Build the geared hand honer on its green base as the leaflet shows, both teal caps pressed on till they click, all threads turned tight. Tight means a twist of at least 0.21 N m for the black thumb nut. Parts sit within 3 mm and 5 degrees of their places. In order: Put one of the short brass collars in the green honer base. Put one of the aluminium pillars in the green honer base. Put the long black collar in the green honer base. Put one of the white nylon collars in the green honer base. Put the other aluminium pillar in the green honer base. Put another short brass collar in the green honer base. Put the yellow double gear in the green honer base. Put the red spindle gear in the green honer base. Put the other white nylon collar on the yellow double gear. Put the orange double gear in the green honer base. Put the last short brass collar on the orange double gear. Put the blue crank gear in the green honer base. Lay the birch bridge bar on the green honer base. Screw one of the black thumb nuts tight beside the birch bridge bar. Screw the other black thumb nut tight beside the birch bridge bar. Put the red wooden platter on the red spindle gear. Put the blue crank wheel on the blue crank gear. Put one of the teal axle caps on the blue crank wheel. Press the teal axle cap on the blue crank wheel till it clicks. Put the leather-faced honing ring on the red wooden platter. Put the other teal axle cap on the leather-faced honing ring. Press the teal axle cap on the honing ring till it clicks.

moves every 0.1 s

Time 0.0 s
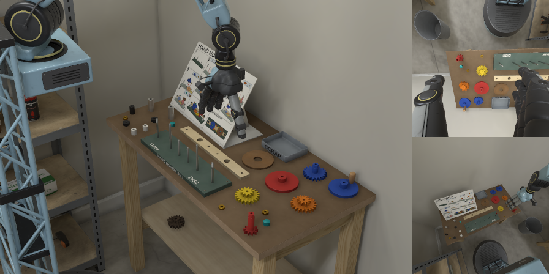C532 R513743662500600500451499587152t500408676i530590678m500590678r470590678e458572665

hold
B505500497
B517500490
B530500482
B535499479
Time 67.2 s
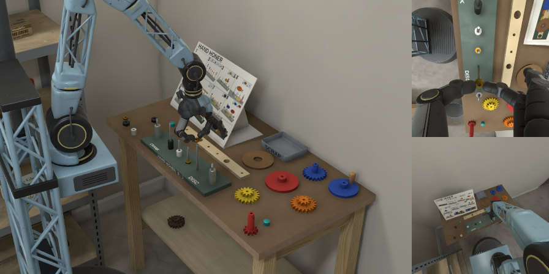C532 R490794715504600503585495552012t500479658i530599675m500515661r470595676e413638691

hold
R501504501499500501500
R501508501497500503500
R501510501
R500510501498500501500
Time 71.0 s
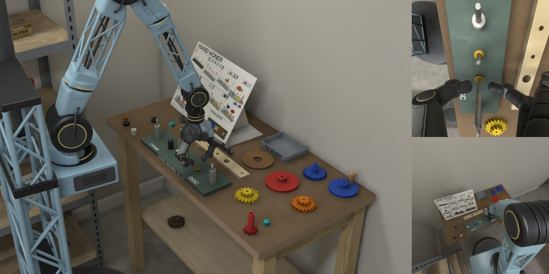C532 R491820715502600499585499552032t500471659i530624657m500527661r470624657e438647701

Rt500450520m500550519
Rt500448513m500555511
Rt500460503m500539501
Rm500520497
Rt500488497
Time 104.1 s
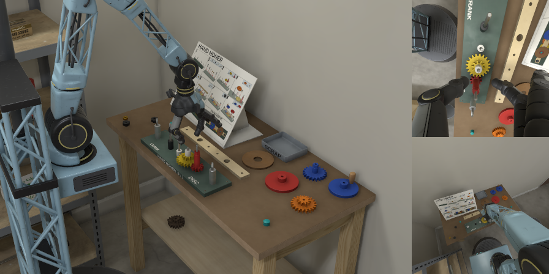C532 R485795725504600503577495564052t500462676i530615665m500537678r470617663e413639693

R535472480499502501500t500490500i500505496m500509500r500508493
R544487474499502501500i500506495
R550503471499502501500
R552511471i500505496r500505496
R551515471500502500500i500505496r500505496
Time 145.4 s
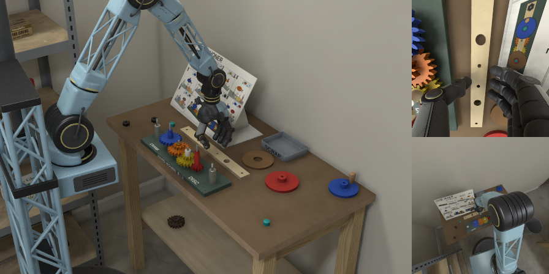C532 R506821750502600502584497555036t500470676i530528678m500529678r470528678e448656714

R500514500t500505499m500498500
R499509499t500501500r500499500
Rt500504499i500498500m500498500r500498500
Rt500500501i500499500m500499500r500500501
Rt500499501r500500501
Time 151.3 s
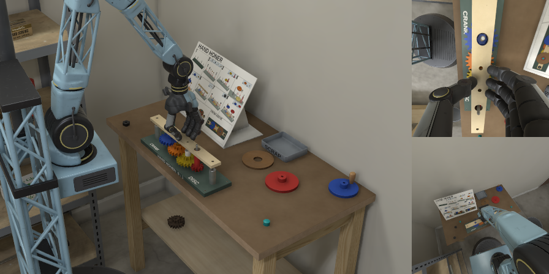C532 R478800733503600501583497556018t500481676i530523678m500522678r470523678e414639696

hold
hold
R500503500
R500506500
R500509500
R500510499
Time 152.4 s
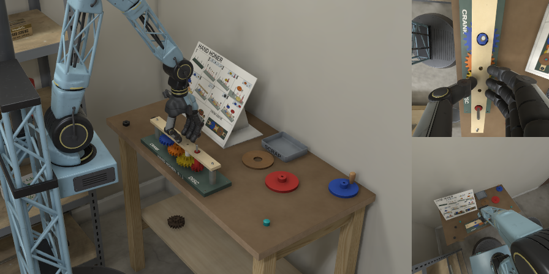C532 R478803733503600501583497556018t500481675i530523678m500522678r470523678e417640697

R500504499
R500499499
R500494499
R500489500
R500486500
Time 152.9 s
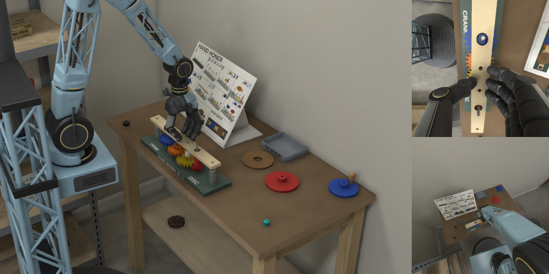C532 R478800733503600501583497556018t500481676i530522678m500522678r470522678e414640696

R500487500
R500490500
R500494500
R500497500
hold
hold
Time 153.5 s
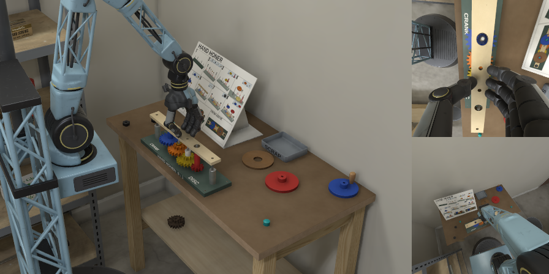C532 R478797733503600501583497556018t500481676i530522678m500522678r470522678e411639694

R500501501499500501500
R501503501498500502500
R501506501
R500507500
R499506500
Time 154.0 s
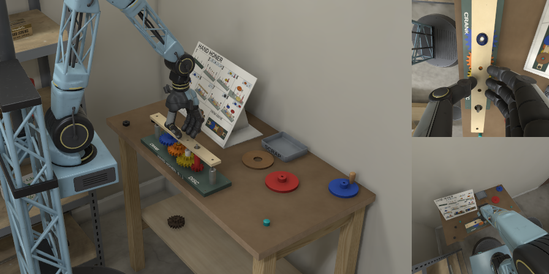C532 R478799733501600499583499556018t500481676i530522678m500522678r470522678e414639696

R500505500
hold
hold
hold
R500503500
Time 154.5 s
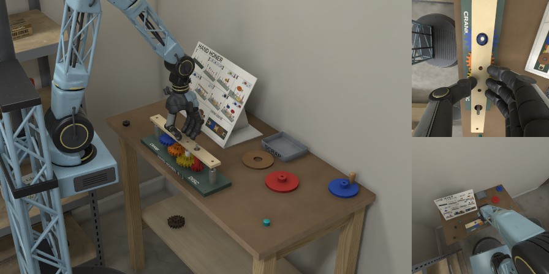C532 R478800733501600499583499556018t500481676i530522678m500522678r470522678e415640696

R500507500
R500510500
R500510500
R500509500
R500508500
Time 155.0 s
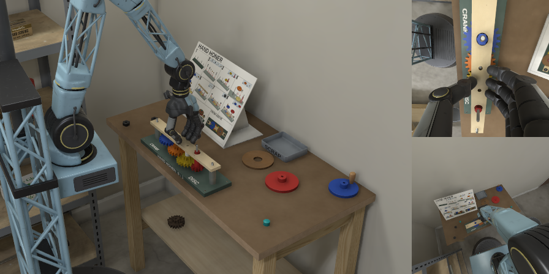C532 R478804733501600499583499556018t500481676i530522678m500522678r470522678e419641698

hold
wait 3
Rt500510496i500495499m500495498r500495499
Rt500500498i500501499m500501499r500501499
R500499500t500489500i500508500m500508500r500508500
Rt500485500i500510500m500510500r500510500
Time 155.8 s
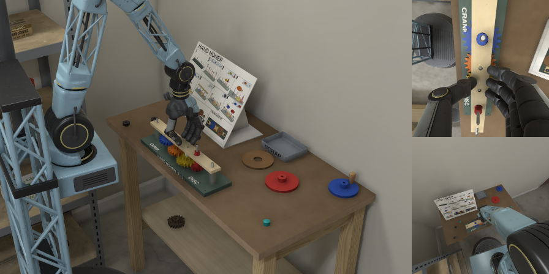C532 R478806733501600499583499556020t500480675i530523677m500523678r470523677e420641699

R500498500t500485501m500510500
R500498500m500505500
R500494500t500496500i500502500
R500489500500498500500
R498476502500492500500
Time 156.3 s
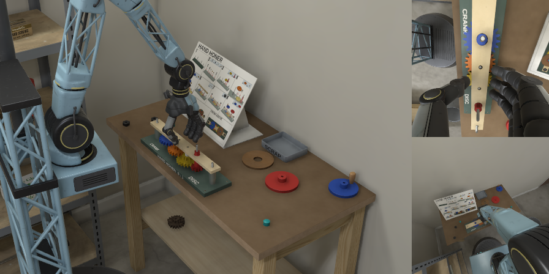C532 R478803733502600499582499557043t500466676i530532678m500532678r470532678e418640698

R495464505500485500500
R487462513500479500500
R479470522500475500500
R471485533500475500500
R465498539500476501500
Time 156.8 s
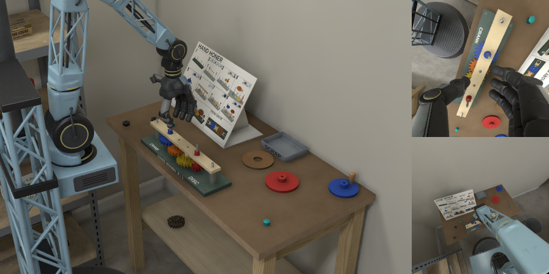C532 R470788742502600500557498582043t500465676i530532678m500532678r470532678e403637692

R463508542501477501500
R463513542501479501500
R462515541501480501500
R462515541501480501500
R463515542501480500500
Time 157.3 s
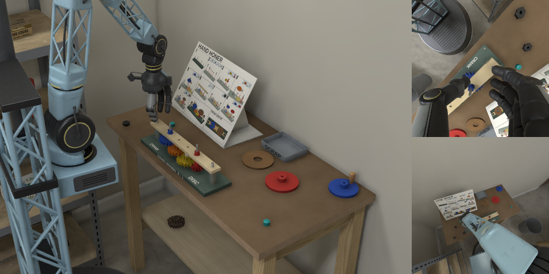C532 R451794763501600501522498598043t500465676i530532678m500532678r470532678e405638699

R463515542501480500500
R463515542501480501500
R463515542501480501500
R463515542501480501500
R463515541501480501500
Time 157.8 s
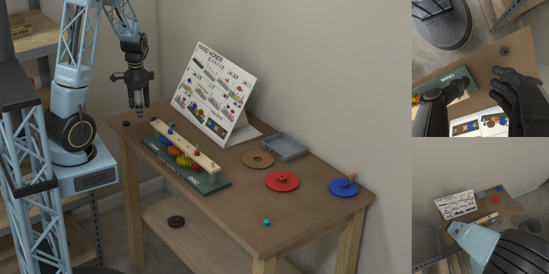C532 R432801785500600502486498599043t500465676i530532678m500532678r470532678e412642713

R465518540501479501500
R468523537501479501500
R475530528501480501500
R484534518501482501500
R493529508501486500500
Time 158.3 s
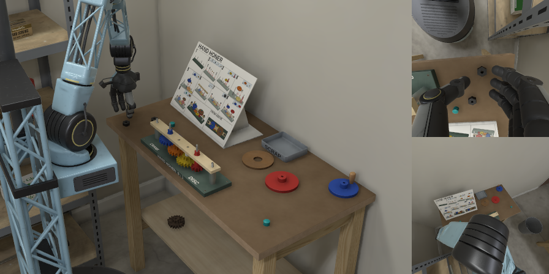C532 R418814801498600502452497588043t500465676i530532678m500532678r470532678e420651732

R498520503501492500500
R499509500501496500500
R500503499
hold
hold
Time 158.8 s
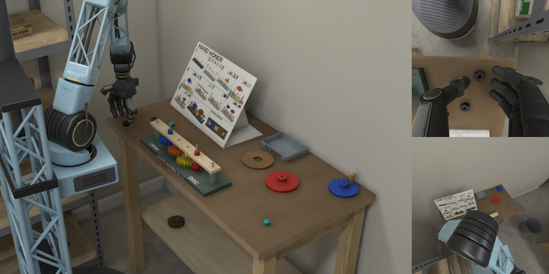C532 R417820802498600503445497584043t500465676i530532678m500532678r470532678e423654737

R500503499500501500500
R500507499500502500500
R500512499500502500500
R500513499500502500500
R500512499
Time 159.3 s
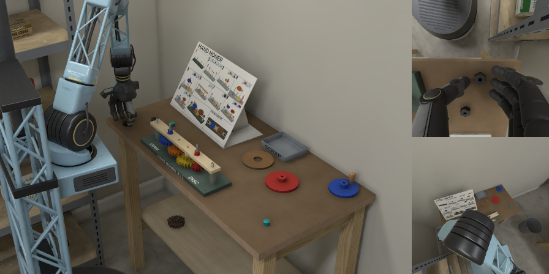C532 R417824802498600503448497585043t500465676i530532678m500532678r470532678e423655740

R500509500
R500505500
hold
hold
hold
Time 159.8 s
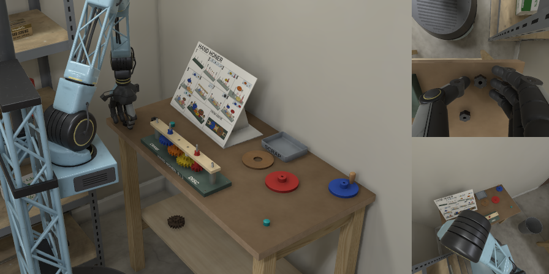C532 R417826802498600503448497585043t500465676i530532678m500532678r470532678e423657742

Rt500502500i500498500m500498500r500498500
Rt500505500i500495500m500495500r500495500
Rt500509500i500492500m500491500r500492500
Rt500511500i500489500m500489500r500490500
Rt500508500i500493500m500493500r500493500
Rt500503499i500498499m500498499r500498499
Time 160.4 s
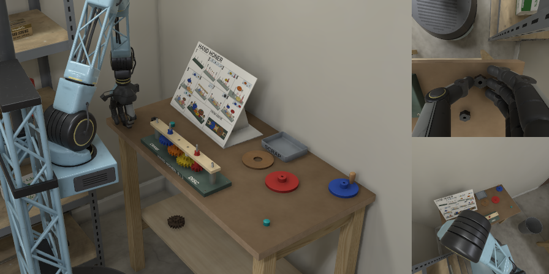C532 R417826802498600503448497585025t500475676i530522678m500523679r470522678e423657742

Rt500505498i500499499m500497499r500498499
Rt500508497i500497499m500495498r500497499
Ri500497499
R500494500501498500500t500508498i500497500m500493498r500497500
R501486499500495500500i500498500m500492498r500498500
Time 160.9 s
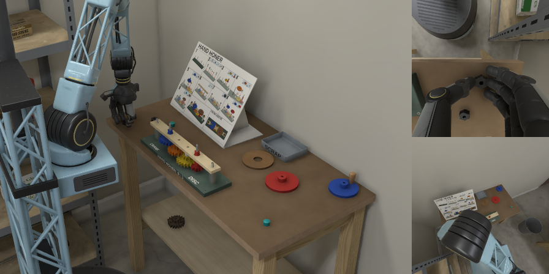C532 R417825802498600503446496584023t500478675i530519677m500525678r470519677e423656741

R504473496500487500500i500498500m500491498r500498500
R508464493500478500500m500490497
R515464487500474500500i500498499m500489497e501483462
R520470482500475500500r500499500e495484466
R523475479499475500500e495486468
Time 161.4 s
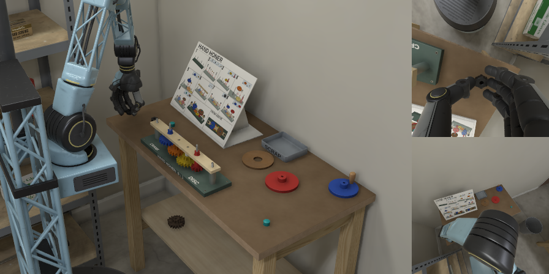C532 R424809796497600503419496558023t500478675i530517676m500525679r470517677e423649725

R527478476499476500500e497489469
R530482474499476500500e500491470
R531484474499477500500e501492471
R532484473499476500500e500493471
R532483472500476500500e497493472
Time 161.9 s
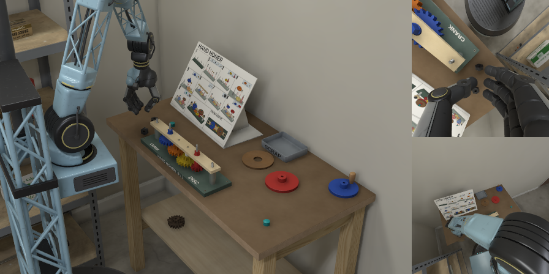C532 R439800783497600501402496519010t500482674i530517676m500516676r470517677e422644709

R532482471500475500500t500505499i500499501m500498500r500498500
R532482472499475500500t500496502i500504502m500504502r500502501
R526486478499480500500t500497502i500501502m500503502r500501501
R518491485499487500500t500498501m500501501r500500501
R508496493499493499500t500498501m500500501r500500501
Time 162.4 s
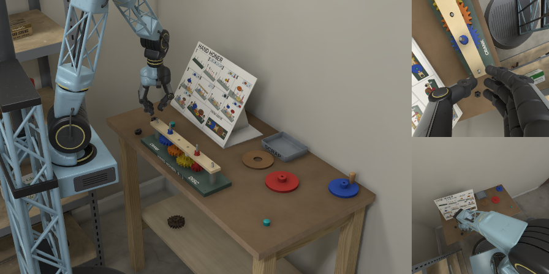C532 R452793771496600500401496485012t500482675i530518678m500517678r470517678e419641698

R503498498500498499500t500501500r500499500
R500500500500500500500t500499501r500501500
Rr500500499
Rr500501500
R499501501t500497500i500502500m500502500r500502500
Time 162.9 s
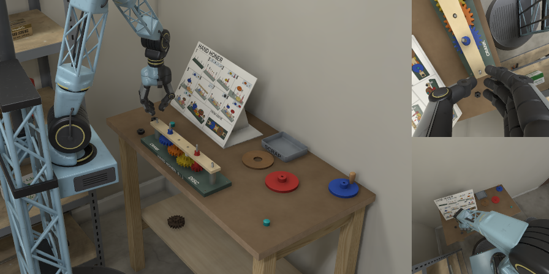C532 R452792771496600500401496484013t500481676i530518678m500517678r470518678e419641698

R495503503500498500500t500494500i500505500m500506500r500506501
R490508508500496500500t500491500i500509500m500509500r500509500
R480516516500492500500t500489500i500511500m500511500r500511500
R472524522500489500500t500489500i500511500m500511500r500510500
R466532526500486500500i500507500
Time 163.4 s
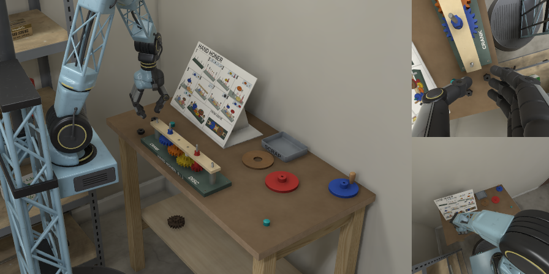C532 R443800778496600499404496472038t500469676i530530678m500530678r470530678e425643703

R467537526500484500500r500504500
R474541520500484500500
R484540513501486500500
R492531505501491500500
R497520501501495500500
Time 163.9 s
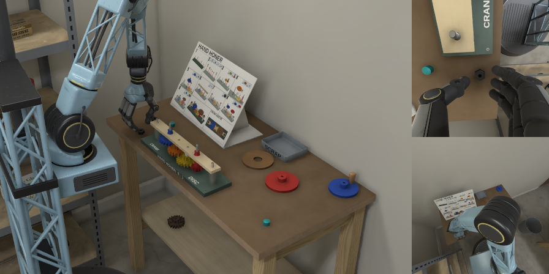C532 R433819786497600498413496451044t500465676i530532678m500533678r470532678e438653722

R500509500
R501502499500499500500
hold
hold
R500503500
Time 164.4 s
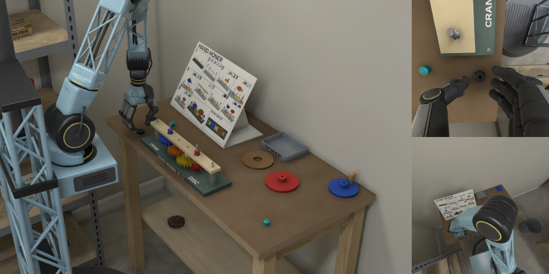C532 R433820786497600498414496450044t500465676i530532678m500533678r470532678e439654723

R501506499
R501511499500501500500
R501513499
R500512499
R500508499
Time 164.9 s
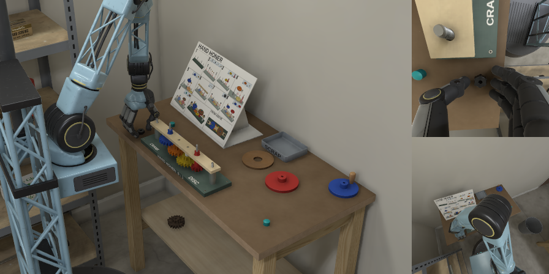C532 R434826785497600498413496451044t500465676i530532678m500533678r470532678e441657727

hold
R500501500
hold
R500500500
Rt500502500i500498500m500498500r500498500
Rt500505500i500494500m500494500r500495500
Rt500509500i500491500m500491500r500491500
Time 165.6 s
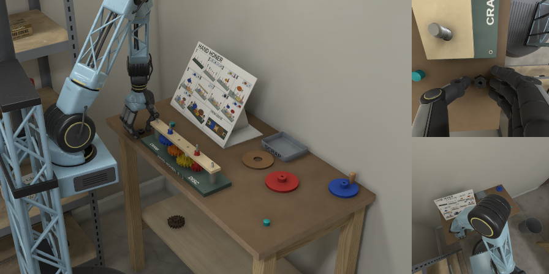C532 R434826785497600498413496451039t500468676i530529678m500530678r470530678e441657728

Rt500511500i500489500m500489500r500489500
Rt500508500i500494500m500493500r500493500
Rt500503499i500498499m500497499r500498499
Rt500505498i500498499m500496498r500498499
Rt500508497i500496499m500494498r500497499
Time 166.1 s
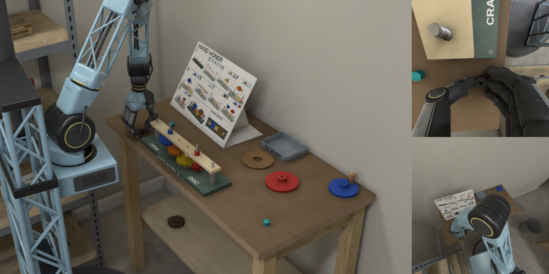C532 R434826785497600498413496451024t500475675i530521678m500523678r470521677e441657728

R500499500i500496499
R500495500t500508498i500496499m500493498r500497499
R500488500500502499500m500492498
R500475499500505500500m500491497r500498499
R502463498500508500500
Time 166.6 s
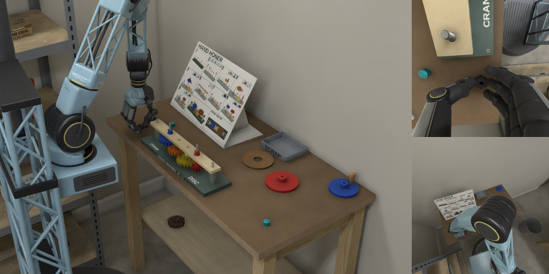C532 R434819785497600498411496454023t500478675i530517677m500524679r470518676e439654724

R508455494500510500500i500499500m500490497
R513452489500512500500r500499500
R521454483500514501500
R528460478500514501500
R531471476500512500500
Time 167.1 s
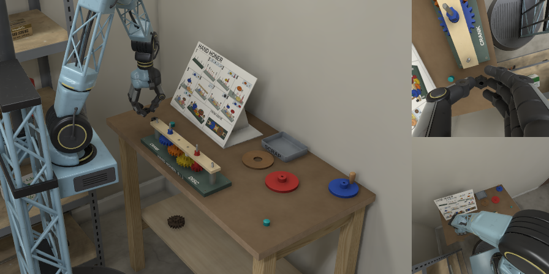C532 R443797778497600500403497475023t500478675i530516677m500524679r470517676e425643704

R530480477500510500500
R523488483500507500500
R515493489499505500500
R507497495499502500500
hold
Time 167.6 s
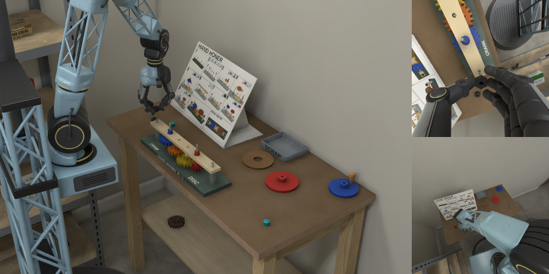C532 R452792771496600500401496484023t500478675i530516677m500524679r470517676e419641698

hold
hold
R501505500500500501500
R502510499500500502500
R503514498499500503500
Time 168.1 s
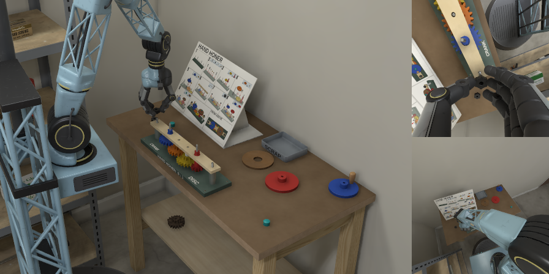C532 R452795771495600499401495484023t500478675i530516677m500524679r470517676e422642698

R502515498499500504500
R502514499
R501512500
R500509500
R500508500
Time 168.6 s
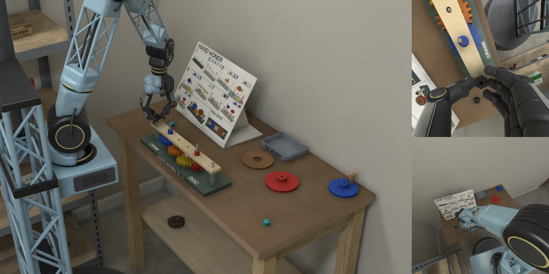C532 R453801771492600499402491484023t500478675i530516677m500524679r470517676e430645701

R501508500
R500507500
hold
R500502500
hold
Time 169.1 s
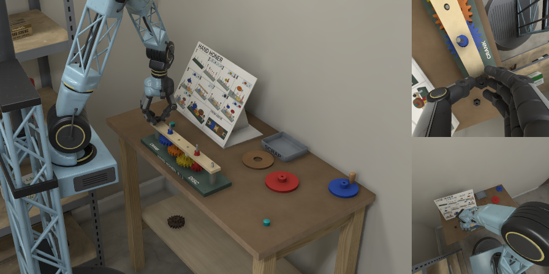C532 R453804771492600499402492484023t500478675i530516677m500524679r470517676e433646702

Ri500499500m500489497
R500500499t500504499m500491498
R496500498501500499500t500501500i500499500m500497499
R492499496501500497500t500499500i500501500m500501500
R491499491500500496500i500502500r500501500
R491500486500500496500t500501499r500502500
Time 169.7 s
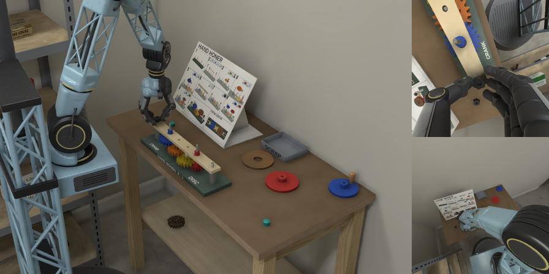C532 R451803769495600500401495484028t500472676i530516677m500524678r470517676e428644701

R487501482500500496500i500503500m500503500
R480500483500500496500t500503498i500504500m500504500r500504500
R472500492t500499499i500510501m500507500r500508501
R470500503t500498499i500510501m500504500r500509501
R476500517t500497499r500508501
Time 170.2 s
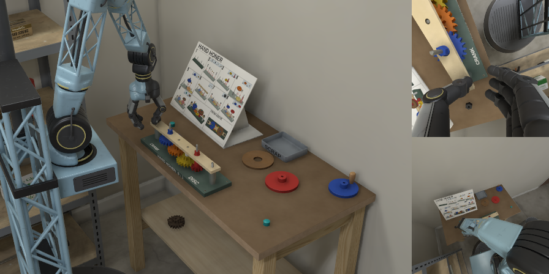C532 R441803764500600500401500485036t500471676i530525677m500530679r470524677e418641700

R486500527t500497500i500504501m500499500r500505501
R502500530t500496500i500502501
R516500526t500495501
R526501513t500494501i500501500
R530501499t500494502
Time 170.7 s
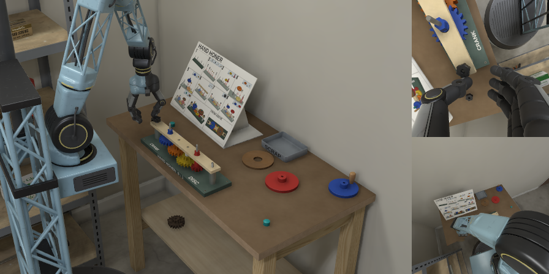C532 R443803776500600499401500484036t500470674i530529678m500530678r470529678e425644706

R525500483t500494502
R515500472t500495502
R498500470t500497501
R484500474
R474500487t500502499
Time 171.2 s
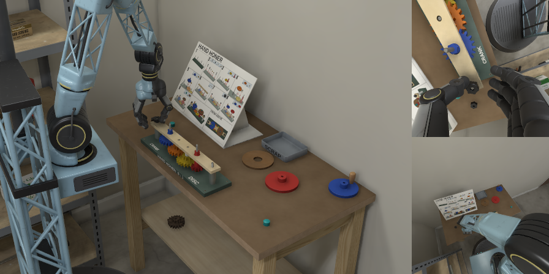C532 R447803765500600500401500484043t500463677i530529678m500529678r470529678e422642700

R470501501500500500500t500505499
R476501517t500507499
R486500529t500506499
R503500532t500503499
R516500527
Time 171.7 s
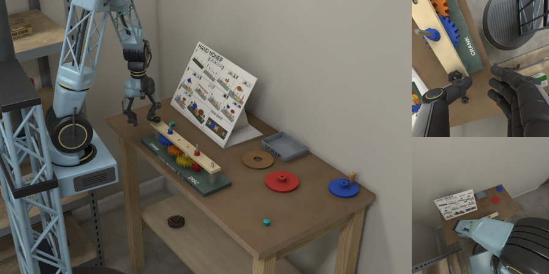C532 R438804772500600500401500485035t500471675i530529678m500529678r470529678e421642704

R527500513t500498501
R530501500t500496501
R525501483t500495502
R515501471t500494502
R499501467t500496501
